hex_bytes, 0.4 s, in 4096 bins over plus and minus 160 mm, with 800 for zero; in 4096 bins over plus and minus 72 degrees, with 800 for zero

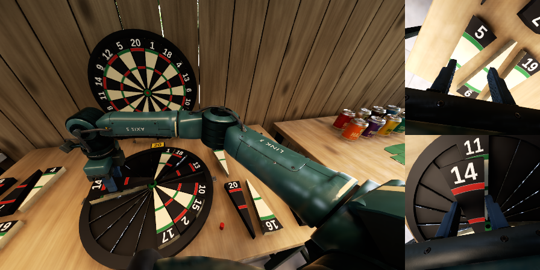R -277 367 262, -8 100 -2, -21 1 98, 41. L -683 390 82, 0 100 0, 83 0 56, 52. Base. Camera 1274, 0 58 81, 100 0 0

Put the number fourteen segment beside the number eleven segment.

800800800800800800AD880080080080080080085E83FA24789
